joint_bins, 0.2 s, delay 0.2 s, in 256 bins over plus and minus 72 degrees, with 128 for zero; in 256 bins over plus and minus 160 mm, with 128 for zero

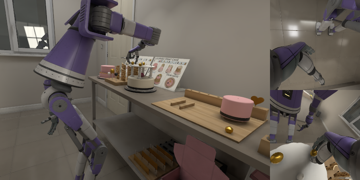R joints 105 5 -82 68 118 -87 -80, 434 103 1016, -1 1 -100, -79 62 1, 30, tips 15 24 124, 24 69 125, 6 70 125, -10 40 66. L joints -20 19 -5 51 67 -42 -14, -192 225 534, -69 -61 -40, -40 -14 91, 96, tips 15 12 123, 21 -106 124, 4 -106 125, -13 -107 122. Torso joints 461. Base. Camera -232 -890 1079, 56 79 -24, 82 -57 6

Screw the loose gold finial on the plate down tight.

128 128 128 128 128 128 128 58 129 131 128 128 125 128 128 125 128 128 128 128 128 128 128 128 128 128 128 255 128 128 128 128 128 128 128 128 128 128 128 128 128 128 128 128
